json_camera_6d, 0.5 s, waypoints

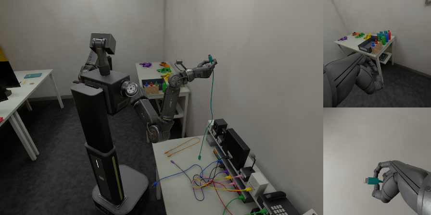R 241 -225 826, 61 -69 38, 75 36 -56, 4, tips 11 28 90, 23 49 91, 5 38 52, -9 37 46, -18 36 42. L -437 -194 1647, 45 85 29, -42 48 -77, 4, tips 15 -27 91, 15 -51 92, 6 -36 62, -8 -34 56, -18 -33 50. Base. Camera 980, 1 -85 -53
{"right": {"position": [0.241, -0.225, 0.826], "rotation": [-0.248, -0.630, -0.736, 0.749, 0.357, -0.558], "gripper": 0.004, "thumb": [0.011, 0.028, 0.090], "index": [0.023, 0.049, 0.091], "middle": [0.005, 0.038, 0.052], "ring": [-0.009, 0.037, 0.046], "little": [-0.018, 0.036, 0.042]}, "left": {"position": [-0.437, -0.194, 1.647], "rotation": [0.791, -0.225, -0.569, -0.418, 0.479, -0.772], "gripper": 0.004, "thumb": [0.015, -0.027, 0.091], "index": [0.015, -0.051, 0.092], "middle": [0.006, -0.036, 0.062], "ring": [-0.008, -0.034, 0.056], "little": [-0.018, -0.033, 0.050]}, "base": [0.000, 0.000, 0.000]}

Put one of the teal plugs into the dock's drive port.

{"right": {"position": [0.263, -0.240, 0.897], "rotation": [-0.223, -0.630, -0.744, 0.790, 0.330, -0.516], "gripper": 0.000, "thumb": [0.016, 0.041, 0.083], "index": [0.018, 0.037, 0.083], "middle": [0.005, 0.038, 0.053], "ring": [-0.009, 0.037, 0.047], "little": [-0.018, 0.036, 0.043]}, "left": {"position": [-0.437, -0.194, 1.648], "rotation": [0.790, -0.227, -0.569, -0.418, 0.479, -0.772], "gripper": 0.004, "thumb": [0.015, -0.027, 0.091], "index": [0.015, -0.051, 0.092], "middle": [0.006, -0.036, 0.062], "ring": [-0.008, -0.034, 0.056], "little": [-0.018, -0.033, 0.050]}, "base": [0.000, 0.000, 0.000]}
